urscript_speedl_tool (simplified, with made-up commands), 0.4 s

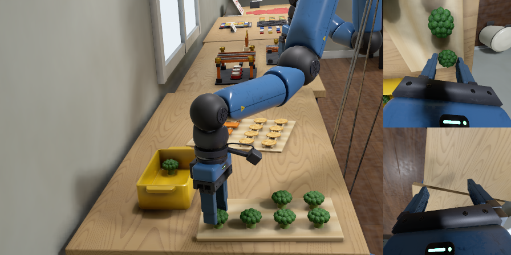R 367 408 1894, -7 99 10, -94 -4 -33, 94. L 13 521 924, 0 100 0, -44 0 -90, 46. Base. Camera 568, -2 33 94, 100 7 0

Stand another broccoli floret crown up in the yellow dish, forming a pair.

right: speedl(in_tool([0.000, 0.000, 0.000, 0.00, 0.00, 0.00]), a=5)
right: rq_move(0)
left: speedl(in_tool([0.000, 0.000, -0.039, 0.00, 0.00, 0.00]), a=5)
left: rq_move(138)
set_base([0.000, 0.000, 0.000])
